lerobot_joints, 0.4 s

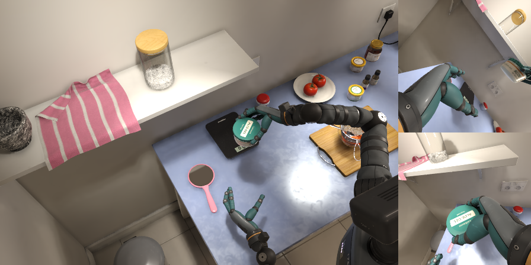R joints -32 85 59 123 69 -67 96, 458 -333 370, 55 48 -68, 66 -75 0, 86, tips 18 -2 125, 21 101 125, 4 98 125, -13 95 122, -28 94 107. L joints 30 15 -65 100 -27 -18 150, 425 -184 202, 3 -100 0, -100 -3 1, 96, tips 15 11 123, 21 -103 125, 4 -106 126, -13 -107 122, -28 -104 102. Torso joints 713. Camera 336 375 1351, 23 -54 -81, -95 -29 -7
{"right_j1.pos": -32.1, "right_j2.pos": 84.6, "right_j3.pos": 59.4, "right_j4.pos": 122.7, "right_j5.pos": 69.0, "right_j6.pos": -67.1, "right_j7.pos": 95.9, "right_grip.pos": 89, "right_thumb_x.pos": 17.5, "right_thumb_y.pos": -1.6, "right_thumb_z.pos": 124.6, "right_index_x.pos": 20.5, "right_index_y.pos": 101.1, "right_index_z.pos": 125.1, "right_middle_x.pos": 3.7, "right_middle_y.pos": 97.6, "right_middle_z.pos": 125.2, "right_ring_x.pos": -12.8, "right_ring_y.pos": 94.6, "right_ring_z.pos": 121.6, "right_little_x.pos": -27.9, "right_little_y.pos": 94.0, "right_little_z.pos": 107.5, "left_j1.pos": 29.9, "left_j2.pos": 15.0, "left_j3.pos": -64.8, "left_j4.pos": 99.9, "left_j5.pos": -27.3, "left_j6.pos": -17.7, "left_j7.pos": 149.9, "left_grip.pos": 100, "left_thumb_x.pos": 15.0, "left_thumb_y.pos": 11.2, "left_thumb_z.pos": 123.2, "left_index_x.pos": 20.6, "left_index_y.pos": -102.8, "left_index_z.pos": 125.2, "left_middle_x.pos": 4.0, "left_middle_y.pos": -105.8, "left_middle_z.pos": 125.6, "left_ring_x.pos": -12.6, "left_ring_y.pos": -107.0, "left_ring_z.pos": 121.7, "left_little_x.pos": -28.3, "left_little_y.pos": -104.5, "left_little_z.pos": 102.2, "t1.pos": 712.6}

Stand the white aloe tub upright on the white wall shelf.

{"right_j1.pos": -25.6, "right_j2.pos": 100.9, "right_j3.pos": 62.8, "right_j4.pos": 102.1, "right_j5.pos": 76.8, "right_j6.pos": -75.2, "right_j7.pos": 93.3, "right_grip.pos": 74, "right_thumb_x.pos": 19.5, "right_thumb_y.pos": 32.4, "right_thumb_z.pos": 123.6, "right_index_x.pos": 19.9, "right_index_y.pos": 84.7, "right_index_z.pos": 128.1, "right_middle_x.pos": 4.2, "right_middle_y.pos": 87.1, "right_middle_z.pos": 125.1, "right_ring_x.pos": -12.3, "right_ring_y.pos": 89.1, "right_ring_z.pos": 122.3, "right_little_x.pos": -28.0, "right_little_y.pos": 95.1, "right_little_z.pos": 107.4, "left_j1.pos": 28.7, "left_j2.pos": 16.0, "left_j3.pos": -63.4, "left_j4.pos": 101.0, "left_j5.pos": -24.7, "left_j6.pos": -16.7, "left_j7.pos": 146.7, "left_grip.pos": 100, "left_thumb_x.pos": 15.1, "left_thumb_y.pos": 11.4, "left_thumb_z.pos": 123.1, "left_index_x.pos": 20.7, "left_index_y.pos": -105.4, "left_index_z.pos": 124.2, "left_middle_x.pos": 4.1, "left_middle_y.pos": -105.9, "left_middle_z.pos": 125.5, "left_ring_x.pos": -12.5, "left_ring_y.pos": -106.7, "left_ring_z.pos": 121.7, "left_little_x.pos": -28.1, "left_little_y.pos": -103.9, "left_little_z.pos": 102.6, "t1.pos": 712.7}
